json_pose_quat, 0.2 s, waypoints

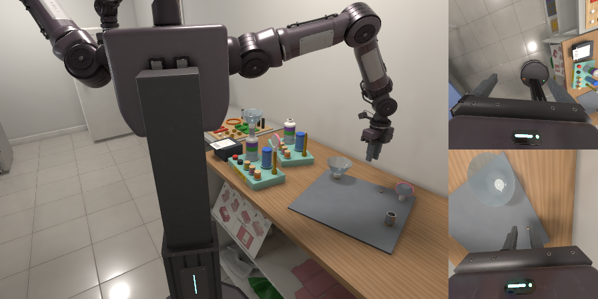R 126 -720 143, 0 1 -100, 27 -96 -1, 24. L 483 251 507, 0 0 -100, 0 -100 0, 110. Base. Camera -729 -56 662, 89 -9 -44, -12 -99 -5
{"right": {"position": [0.126, -0.720, 0.143], "rotation": [0.004, -0.990, -0.139, 0.002], "gripper": 0.024}, "left": {"position": [0.483, 0.251, 0.507], "rotation": [0.000, 1.000, 0.000, 0.000], "gripper": 0.110}, "base": [0.000, 0.000, 0.000]}

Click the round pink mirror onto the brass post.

{"right": {"position": [0.049, -0.772, 0.120], "rotation": [-0.001, -0.959, -0.285, 0.000]}}
